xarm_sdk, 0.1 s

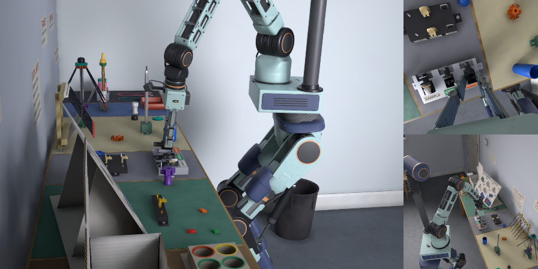R 403 275 806, 10 -15 -98, 16 -97 16, 28. Base. Camera 365 1881 1322, -4 -95 -30, -100 3 4
arm.set_servo_cartesian([403.4, 275.1, 806.3, 170.6, -4.2, 9.8])
arm.set_gripper_position(173)
base.move(0.0, 0.0, 0.0)

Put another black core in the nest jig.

arm.set_servo_cartesian([403.4, 275.1, 804.3, 170.6, -4.2, 9.9])
arm.set_gripper_position(109)
